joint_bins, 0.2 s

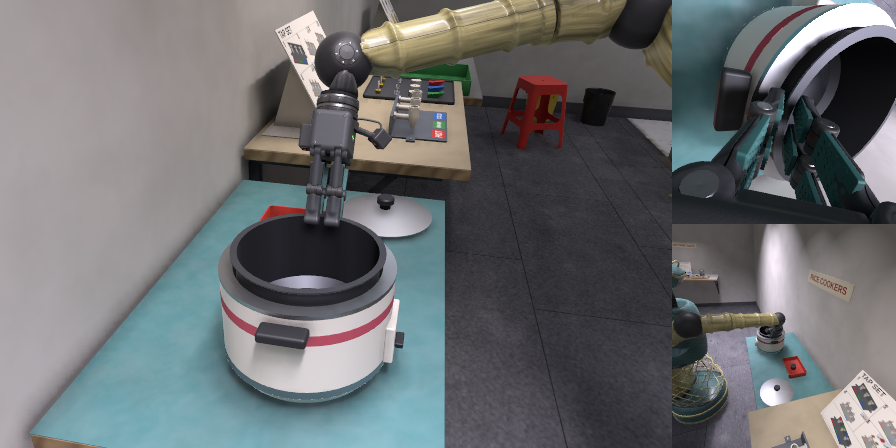R joints 129 33 51 87 -26 -68 14, 791 -93 183, -14 50 -85, -23 82 52, 12. Torso joints 431. Camera 473 541 545, 37 -80 -47, -90 -44 3

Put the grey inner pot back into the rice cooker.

128 128 128 128 128 128 128 1 128
